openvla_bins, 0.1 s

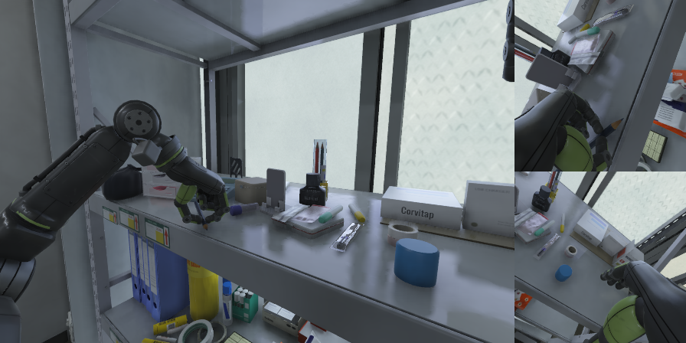R 163 -73 120, 0 99 14, 62 -11 78, 96, tips 15 -12 123, 21 106 124, 4 106 125, -13 107 122, -28 104 102. L -104 104 453, -7 94 32, -94 4 -34, 0, tips 18 -35 106, 19 -54 108, 7 -44 65, -10 -42 58, -22 -41 53. Camera 1495, 0 -99 -14

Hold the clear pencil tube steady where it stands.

128 128 128 128 128 128 255 128 128 128 128 128 128 128 128 128 128 128 128 128 128 128 131 121 128 126 125 124 0 128 128 128 128 128 128 128 128 128 128 128 129 128 128 128
